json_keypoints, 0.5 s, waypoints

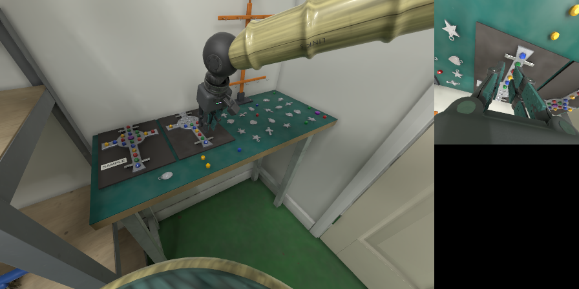R 508 311 71, 16 31 -94, -89 45 0, 20. Camera 123 43 369, 66 39 -64, 51 -86 0
{"arm": {"points": [489.6, 273.1, 183.1, 526.0, 301.9, 70.7, 490.6, 319.7, 70.7]}}

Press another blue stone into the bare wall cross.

{"arm": {"points": [496.7, 172.5, 161.2, 534.4, 198.2, 48.5, 500.1, 217.9, 48.4]}}
